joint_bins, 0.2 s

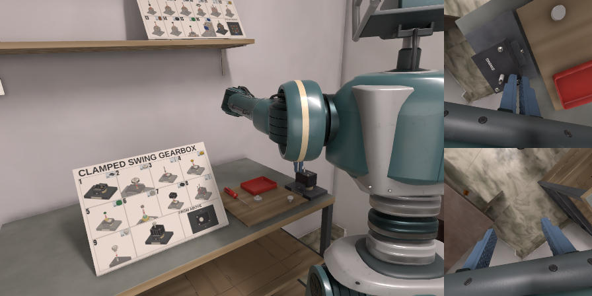R joints 119 53 -126 119 -80 71 -121, 391 -230 178, -1 0 -100, -2 100 0, 70. L joints 94 26 -111 90 -87 70 -120, 484 105 97, 1 0 -100, 6 100 0, 6. Torso joints 480. Base. Camera -549 346 530, 95 6 -30, 5 -100 -6

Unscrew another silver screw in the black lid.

128 128 128 128 128 128 128 162 128 129 129 129 127 128 215 15 128 128 128 128
